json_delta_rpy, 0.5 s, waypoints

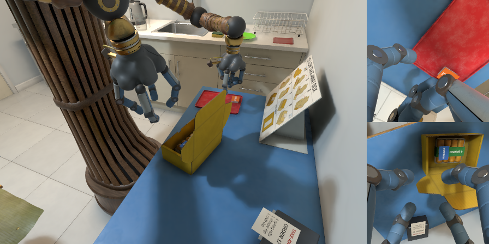R 533 -325 1099, 7 25 -97, 86 47 18, 65, tips 0 -42 179, 42 0 179, 0 42 179, -42 0 179. L 646 176 917, 0 0 -100, -100 5 0, 0, tips 0 -34 115, 37 0 179, 0 8 139, -37 0 179. Base. Camera 802 -721 1408, -33 71 -62, 92 39 -3

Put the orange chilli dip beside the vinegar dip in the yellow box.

{"right": {"position": {"x": -0.3, "y": 0.0, "z": -0.3}, "thumb": {"thumb_x": 0.0, "thumb_y": -0.1, "thumb_z": 0.0}, "index": {"index_x": -0.1, "index_y": 0.4, "index_z": 0.0}, "middle": {"middle_x": 0.1, "middle_y": 0.1, "middle_z": 0.0}, "ring": {"ring_x": 0.8, "ring_y": 0.0, "ring_z": 0.2}}, "left": {"position": {"x": 19.1, "y": 97.3, "z": -13.3}, "rotation": {"roll": 0.0, "pitch": -0.2, "yaw": 8.7}, "thumb": {"thumb_x": 0.0, "thumb_y": 0.0, "thumb_z": 7.0}, "index": {"index_x": -0.2, "index_y": 0.0, "index_z": 0.3}, "middle": {"middle_x": 0.0, "middle_y": 7.0, "middle_z": -10.2}, "ring": {"ring_x": -0.3, "ring_y": 0.2, "ring_z": 0.2}}, "base": {"forward": 0.2, "left": 0.3, "turn_left": 0.0}}
